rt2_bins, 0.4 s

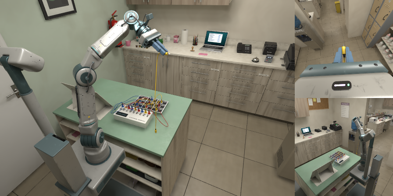R 362 -325 689, -11 -81 -57, -99 13 0, 11. Base. Camera -372 -651 996, 70 42 -58, 47 -88 -6

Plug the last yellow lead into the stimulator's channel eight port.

0 128 128 128 128 128 128 255 128 128 128
